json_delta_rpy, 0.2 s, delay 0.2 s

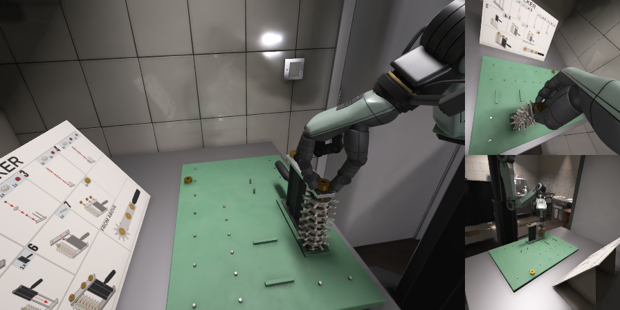R 470 145 190, 0 0 -100, 87 -50 0, 17, tips 20 38 148, 31 73 150, 8 74 149, -13 52 67. Base. Camera 631 481 422, 2 -89 -46, -100 0 -4

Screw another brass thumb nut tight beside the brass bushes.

{"arm": {"rotation": {"roll": 0.0, "pitch": 0.1, "yaw": -0.7}, "grip": 0.01}}
